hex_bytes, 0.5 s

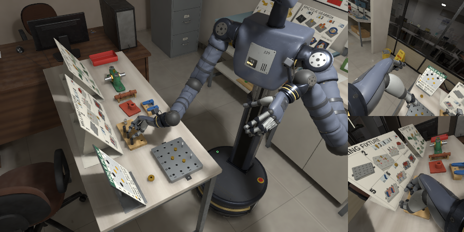R -179 894 842, -68 59 -42, -52 0 85, 17, tips 15 24 125, 15 69 126, 6 44 75, -10 40 66, -21 39 59. L 261 558 612, -82 56 13, 16 1 99, 96, tips 15 12 123, 21 -106 124, 4 -106 125, -13 -107 122, -28 -104 102. Camera 995, 2 68 73, 100 -3 0

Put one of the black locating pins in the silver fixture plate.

7718228917C882882CD3B800800800800800800800800800800800800800800800800800800800800800000800800800800800800800800800800800800800800800
